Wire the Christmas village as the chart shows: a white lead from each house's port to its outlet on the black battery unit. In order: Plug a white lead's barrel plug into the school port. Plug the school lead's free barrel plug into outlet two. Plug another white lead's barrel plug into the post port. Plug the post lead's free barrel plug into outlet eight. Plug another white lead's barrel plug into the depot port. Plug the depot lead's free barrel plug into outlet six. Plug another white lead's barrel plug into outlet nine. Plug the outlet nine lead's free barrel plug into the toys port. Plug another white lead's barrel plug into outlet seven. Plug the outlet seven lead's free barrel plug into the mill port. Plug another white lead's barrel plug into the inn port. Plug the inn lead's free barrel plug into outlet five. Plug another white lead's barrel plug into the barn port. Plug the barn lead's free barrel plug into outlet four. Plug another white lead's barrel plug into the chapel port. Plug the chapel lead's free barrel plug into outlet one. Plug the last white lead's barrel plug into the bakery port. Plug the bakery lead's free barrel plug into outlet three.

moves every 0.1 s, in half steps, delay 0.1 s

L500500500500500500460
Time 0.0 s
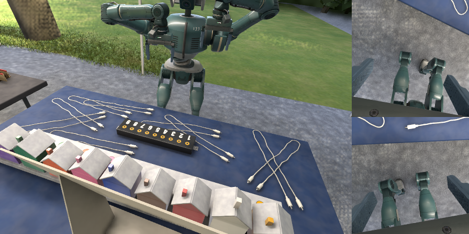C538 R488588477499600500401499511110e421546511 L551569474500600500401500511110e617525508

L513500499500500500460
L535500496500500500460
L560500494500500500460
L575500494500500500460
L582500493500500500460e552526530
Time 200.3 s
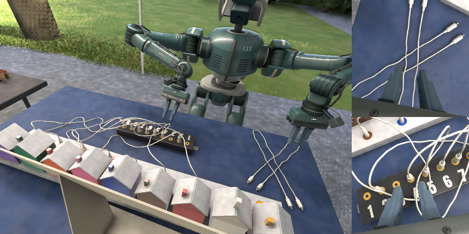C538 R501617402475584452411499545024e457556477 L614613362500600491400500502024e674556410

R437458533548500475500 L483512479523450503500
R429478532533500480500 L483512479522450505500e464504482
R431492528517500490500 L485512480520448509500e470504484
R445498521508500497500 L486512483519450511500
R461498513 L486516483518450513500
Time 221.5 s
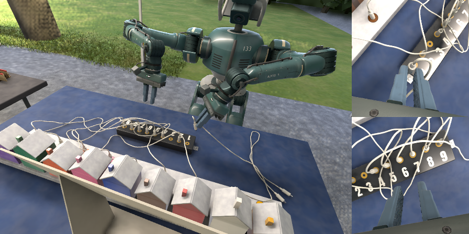C538 R481609411490597480411500545024e452559489 L527615383450586488478501598011e627550401

L479542513493460521500
L489544510493464521500e478494505
L494548508494464519500e481524494
L497546503493470516500e485538489
L498540499496484509500e490538489
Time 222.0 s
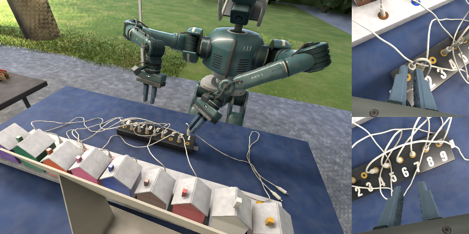C538 R481609411490597480411500545024e452559489 L523627386444575464447501585011e621550402

L499528497498494504500e494524493
L501512498
hold
L500500500
hold
L502504501
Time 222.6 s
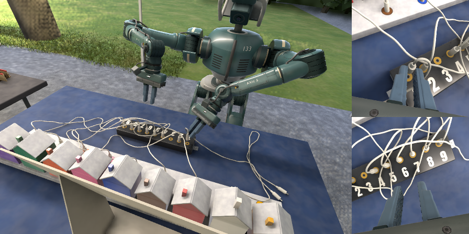C538 R481609411490597480411500545024e452559489 L523631386443573462445500584011e620554401

L504508506
L504514506
L503518503
L502518501
hold
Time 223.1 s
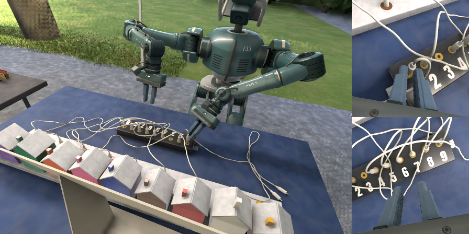C538 R481609411490597480411500545024e452559489 L524634387443573462445500584011e621557400

L500504500
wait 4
L500500500
L500502500
L500506500
L500508500
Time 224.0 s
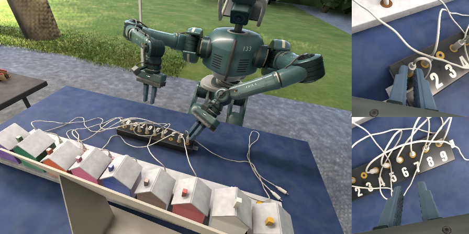C538 R481609411490597480411500545024e452559489 L524635387443573462445500584011e620558400

L500508500
L500510500
L500500500
hold
hold
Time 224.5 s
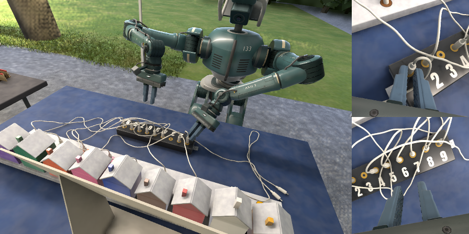C538 R481609411490597480411500545024e452559489 L524636387443573462445500584011e620558400

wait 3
L500502500
L502504501
L502508501
hold
L502510501
L502510501503498499500
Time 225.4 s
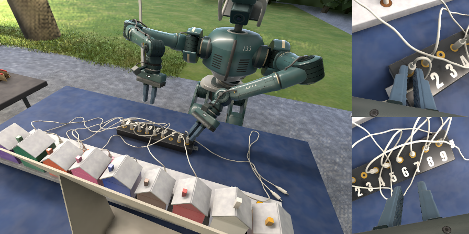C538 R481609411490597480411500545024e452559489 L524636387443573462445500584011e621559400

hold
hold
hold
hold
L500510500
hold
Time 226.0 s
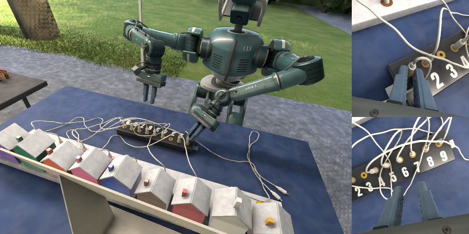C538 R481609411490597480411500545024e452559489 L524636387443573462445500583011e621559399

L502510501
hold
L502508501
L500506500501500498510
L500504500501500498505
L500502500
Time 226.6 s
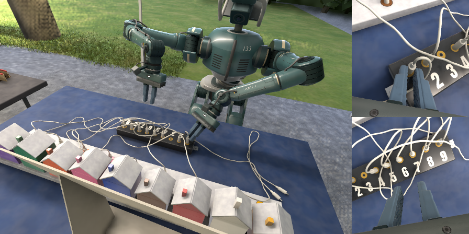C538 R481609411490597480411500545024e452559489 L524637387443573462445500583017e621560399

hold
L500500500
L495502496
L490504493
hold
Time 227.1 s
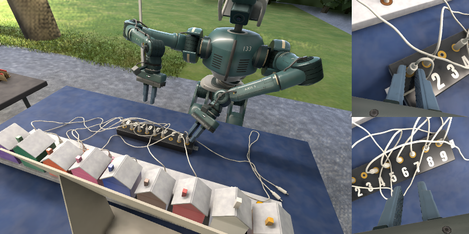C538 R481609411490597480411500545024e452559489 L523637386443573462445500583016e620560400

hold
L500500500
L500500500500500500484
hold
hold
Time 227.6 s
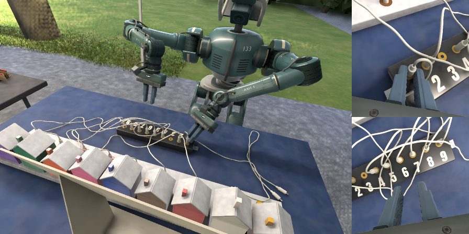C538 R481609411490597480411500545024e452559489 L523637386443573462445500583011e619560400

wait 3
L500504500501500498500
L500508500
L501514503501500498500
L501518503503500497500
L501522503
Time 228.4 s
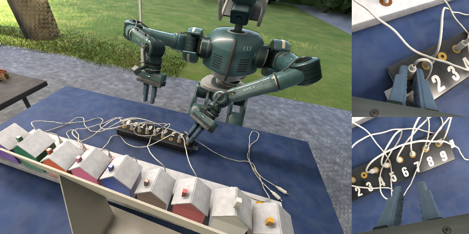C538 R481609411490597480411500545024e452559489 L523638386443573462445500583011e619560400

L501524503
L501524503
L501524503
hold
hold
L501514503
